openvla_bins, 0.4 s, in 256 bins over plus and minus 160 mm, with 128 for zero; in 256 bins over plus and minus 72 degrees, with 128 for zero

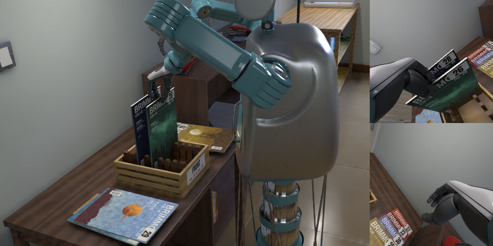R -61 -287 1738, -11 89 44, -98 -17 11, 30, tips 15 24 125, 21 69 126, 4 69 126. L -84 -83 1476, 2 88 47, 92 17 -35, 1, tips 14 -39 123, 21 -54 124, 4 -55 126. Base. Camera 842, -6 -91 -41

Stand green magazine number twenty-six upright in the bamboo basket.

128 128 128 128 128 128 81 128 128 128 128 128 128 128 128 128 127 130 127 128 128 127 7 128 134 130 128 125 129 128 124 129 128 128 128
